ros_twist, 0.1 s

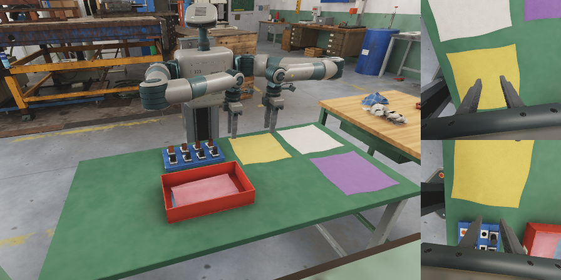R 411 31 119, 0 -1 -100, 100 -6 0, 44. L 420 221 120, 1 -1 -100, 100 -5 1, 46. Base. Camera 1310 -316 653, -83 22 -51, 27 96 -3

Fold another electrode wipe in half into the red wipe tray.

right_twist: {linear: {x: -0.092, y: 0.133, z: -0.099}, angular: {x: -0.02, y: 0.00, z: -0.04}}
right_gripper: {position: 0.044}
left_twist: {linear: {x: -0.083, y: 0.123, z: -0.104}, angular: {x: 0.06, y: 0.00, z: -0.05}}
left_gripper: {position: 0.046}
cmd_vel: {linear: {x: 0.000, y: 0.000}, angular: {z: 0.00}}
